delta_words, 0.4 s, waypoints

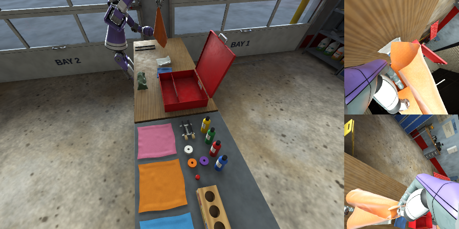R -146 427 1809, -24 91 -34, 95 15 -27, 0, tips 13 42 123, 17 53 124, 7 45 62, -10 43 56. L -173 668 1845, 12 -77 -63, -14 -64 75, 14, tips 15 -26 124, 15 -68 125, 6 -43 74, -10 -40 66. Base. Camera 1734, -1 76 64, 100 2 0

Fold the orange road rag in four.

R right 0t504515494i503485494m500500500r500499500 L right 2 up 1 near 4 tipaway 0 close 1t500500500i500500500m499500500r500500500 B500500500
